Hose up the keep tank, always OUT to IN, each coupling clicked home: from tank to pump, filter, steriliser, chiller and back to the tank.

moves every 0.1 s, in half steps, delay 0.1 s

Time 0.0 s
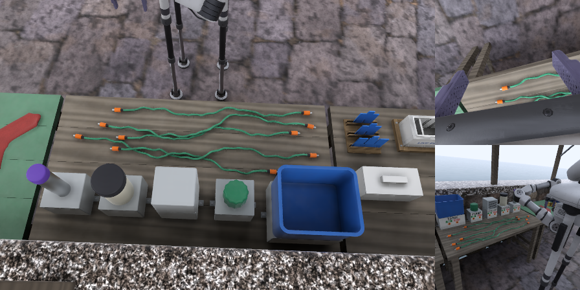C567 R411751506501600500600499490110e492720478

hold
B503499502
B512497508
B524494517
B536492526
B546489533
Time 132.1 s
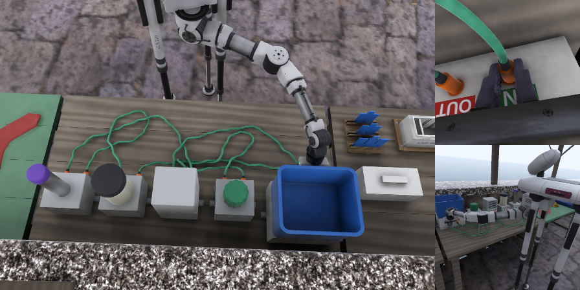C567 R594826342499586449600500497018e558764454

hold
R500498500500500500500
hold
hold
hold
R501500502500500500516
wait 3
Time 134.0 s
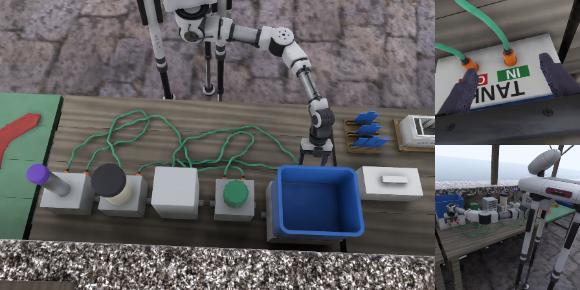C567 R595809357499586449600500497080e564755471

R499442556
R501450549
R501462539
R500480522
hold
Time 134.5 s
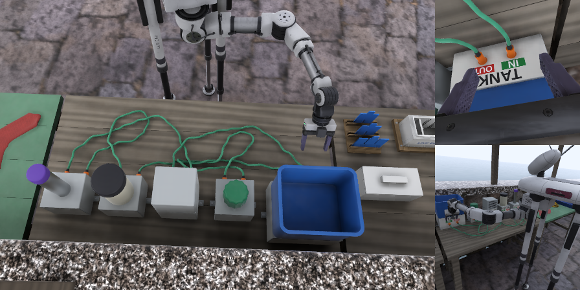C567 R595796370499586449600500497080e565748485

hold
hold
hold
hold
hold
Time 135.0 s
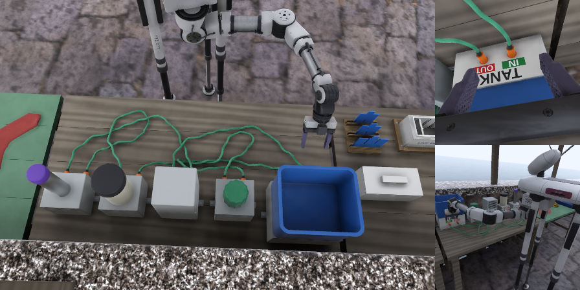C567 R595795371499586449600500497080e565748486

hold
hold
hold
hold
hold
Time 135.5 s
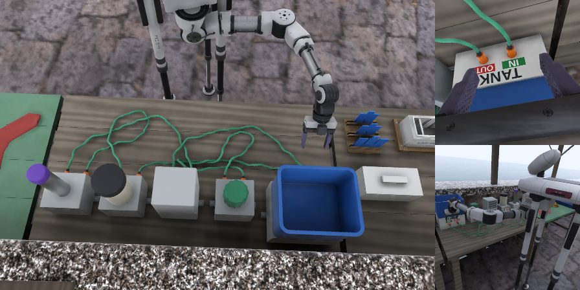C567 R595795371499586449600500497080e565748486

done
